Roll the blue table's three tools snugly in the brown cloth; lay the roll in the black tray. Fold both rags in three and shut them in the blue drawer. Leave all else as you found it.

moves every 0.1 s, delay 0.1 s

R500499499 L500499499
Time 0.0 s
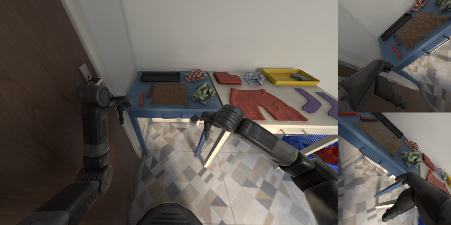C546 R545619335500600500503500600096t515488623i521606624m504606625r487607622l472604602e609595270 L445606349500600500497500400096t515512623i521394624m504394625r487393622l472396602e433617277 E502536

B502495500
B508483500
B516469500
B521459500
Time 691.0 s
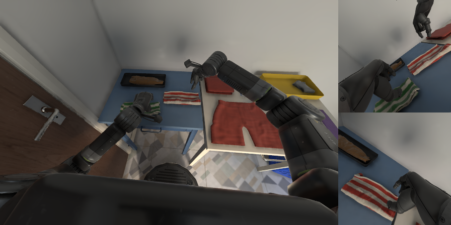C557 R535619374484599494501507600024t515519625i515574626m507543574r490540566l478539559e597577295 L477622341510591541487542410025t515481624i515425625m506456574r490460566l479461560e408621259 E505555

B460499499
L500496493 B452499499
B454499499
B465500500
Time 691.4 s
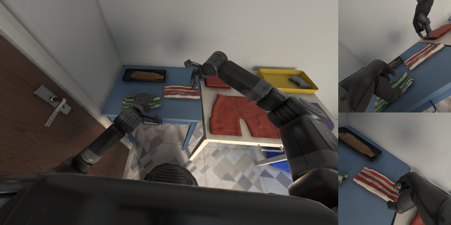C557 R535618373484599494501506600024t515519625i515574626m507543574r490540566l478539559e598577298 L477621340510591541487542410025t515481624i515425625m506456574r490460566l479461560e408621262 E505555

B483500500
hold
hold
hold
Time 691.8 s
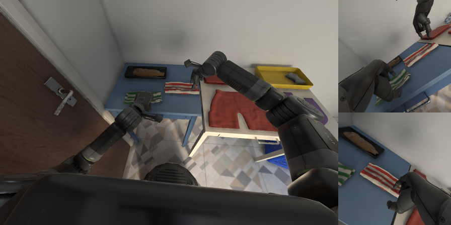C557 R535619375484599494501507600024t515519625i515574626m507543574r490540566l478539559e597577296 L477622342510591541487542410025t515481624i515425625m506456574r490460566l479461560e409621261 E505555

hold
hold
hold
hold
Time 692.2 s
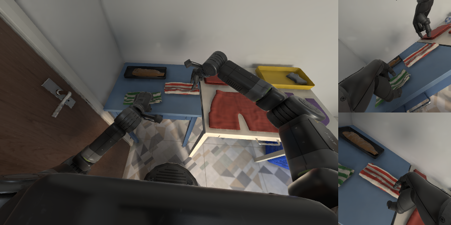C557 R535618374484599494501506600024t515519625i515574626m507543574r490540566l478539559e597577296 L477621341510591541487542410025t515481624i515425625m506456574r490460566l479461560e408621260 E505555

hold
hold
hold
hold
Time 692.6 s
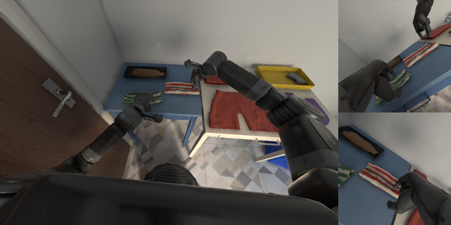C557 R535619374484599494501507600024t515519625i515574626m507543574r490540566l478539559e597577295 L477622341510591541487542410025t515481624i515425625m506456574r490460566l479461560e408621259 E505555

Lt500503501i500496501m500500503r500500501
Lt500512502i501489501m499497520r500504509l500500502
Lt500522501i501477500m497475542r498491538l501500523
Lt500525498i505476498m498451544r496458553l498479545
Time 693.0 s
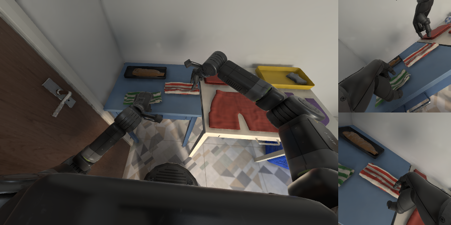C557 R535619374484599494501507600024t515519625i515574626m507543574r490540566l478539559e597577295 L477621341510591541487542410038t515489626i515417627m506455589r490463573l479462562e408621260 E505555

Lt500519497i505485498m499444526r497440541l491445541
Li504492498m500468507r499453516l492441518
Lm500483500r501477501
Lr501486498l500484494
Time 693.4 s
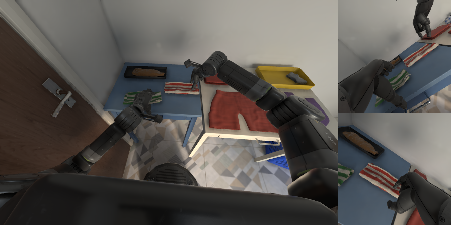C557 R535619374484599494501507600024t515519625i515574626m507543574r490540566l478539559e597577295 L477622341510591541487542410096t515512623i521396624m504400625r487405624l471407608e408621259 E505555

L500500499t501498501i500505501m500503500r500497498l501508503
L498507494503499500500t500492502i500512502m500511500r500506499l501510504
L496515489507499499500t500489501i500515501m500511500r500510499l501510503
L495521485510499499500t500487501i500512500m500511500r500511500l500509500
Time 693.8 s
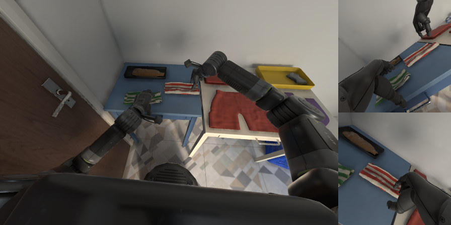C557 R535619374484599494501507600024t515519625i515574626m507543574r490540566l478539559e597577295 L476623340510590543487544411089t515508624i521404626m504403626r487403622l473411609e408621258 E505555

L494522485511499499500i500510500m500512500r500512500l500508499
L494522485510498500500i500511500m500512500r500512500
L494521486510498500500t500496499i500510500m500512500r500511500
L495521486510499499500t500492499i500504500m500505500r500505500
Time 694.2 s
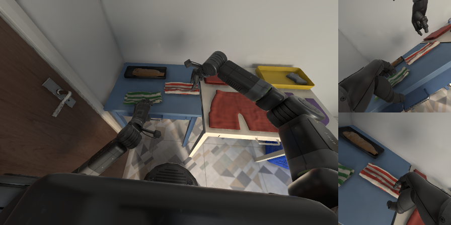C557 R535619374484599494501507600024t515519625i515574626m507543574r490540566l478539559e597577296 L474632335510583555489556418063t515496625i521419626m504418626r488418622l473421609e405622243 E505555

L495522486510499499500t500491500i500503500m500504500r500504500e503499462
L495522486510499499500t500490500r500502500
L494522486510498499500t500495499i500505499m500504499
L495525489510498500500t500500499i500501500m500501500
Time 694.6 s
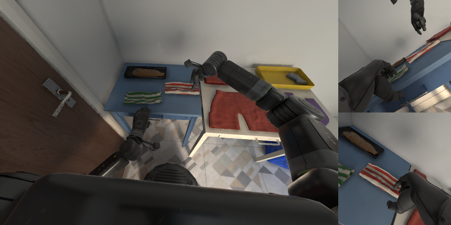C557 R535619374484599494501507600024t515519625i515574626m507543574r490540566l478539559e597577296 L472640330510574566491567426047t515485625i521424626m504424626r488423622l473421609e407622228 E505555

L496527493509498500500t500498500
L497530495509498500500i500498500m500499500e516503486
L497531495509497500500
L497530496510497500500
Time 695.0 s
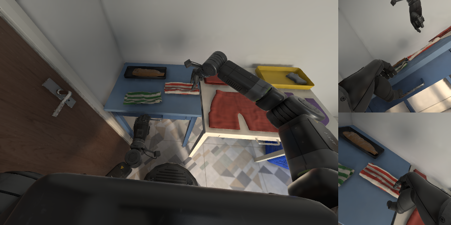C557 R535619374484599494501506600024t515519625i515574626m507543574r490540566l478539559e597577296 L470651328508566575494575434044t515483624i521424625m504424625r488423622l473421609e414623217 E505555

L498529497510498499500
L499525503508499499500
L500521510506500500500
L501519515504500500500
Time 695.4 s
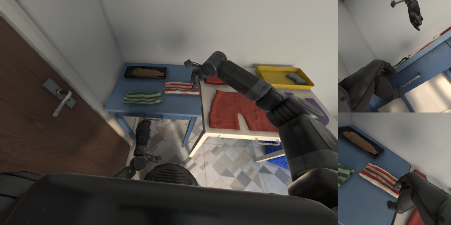C557 R535619374484599494501506600024t515519625i515574626m507543574r490540566l478539559e597577296 L469662328506556582496583444044t515483625i521424625m504424625r488423622l473421609e414625221 E505555

L501518515503500500500
L501512510502500500500
hold
L500500500
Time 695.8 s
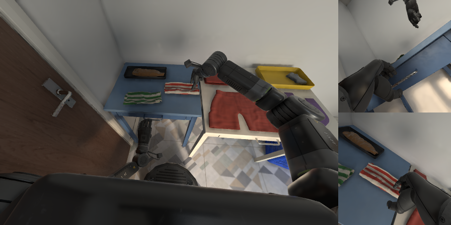C557 R535619374484599494501507600024t515519625i515574626m507543574r490540566l478539559e597577296 L470668333506553585495585448044t515482625i521424625m504424625r488423622l473421609e417627229 E505555

hold
L500499500
hold
hold
L500500501
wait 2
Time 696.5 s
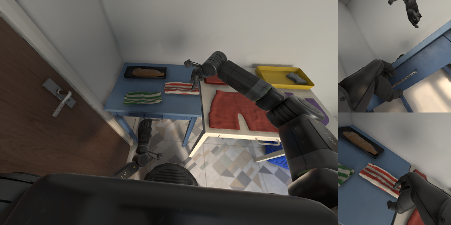C557 R535619374484599494501506600024t515519625i515574626m507543574r490540566l478539559e597577296 L470668333506553585495585447044t515482625i521424625m504424625r488423622l473421609e417627229 E505555

hold
L501500501t500495500i500504500m500505500r500505500l500506500
L501501503501500499500
L502501505502500499500t500495500i500504500m500504500r500505500
L502501505t500497499i500501500m500501500r500502500
